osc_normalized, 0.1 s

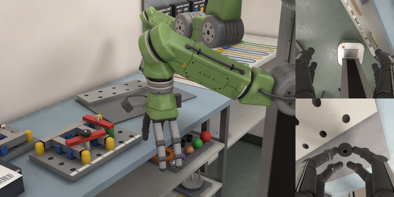R 184 -617 74, 2 19 -98, -99 13 0, 27, tips 18 -20 147, 18 23 147, -18 11 144, -18 -12 144. L 372 109 154, 0 0 -100, 0 -100 0, 126, tips 18 74 147, 18 -74 147, -18 -74 147, -18 74 147. Base. Camera 603 868 606, -24 -90 -38, -96 26 -2

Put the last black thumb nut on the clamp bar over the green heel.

[0.135, 0.019, 0.051, 0.003, -0.002, -0.007, 0.81, 0.000, 0.000, 0.000, 0.000, 0.000, 0.000, 0.000, 0.000, 0.000, 0.000, -0.008, 0.004, 0.000, 0.000, 0.000, 0.000, 0.000, 0.000, -1.00, 0.000, 0.000, 0.000, 0.000, 0.000, 0.000, 0.000, 0.000, 0.000, 0.000, 0.000, 0.000, 0.000, 0.000, 0.000]
